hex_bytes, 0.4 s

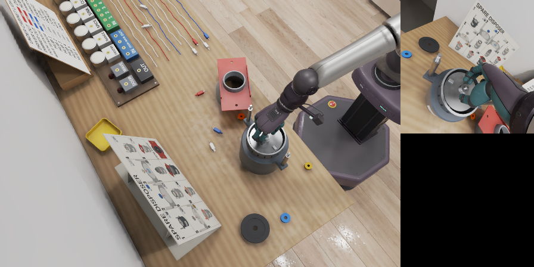R 178 1024 449, 0 100 0, -85 0 -53, 34, tips 15 22 124, 24 71 125, 6 71 125, -10 40 66, -21 39 60. Base. Camera 1207, -4 91 41, 100 5 0

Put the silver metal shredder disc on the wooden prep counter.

7FA7FC81B800800800AC37FF81F8007FF7E87FF8007D77FF800800800800800800800800800
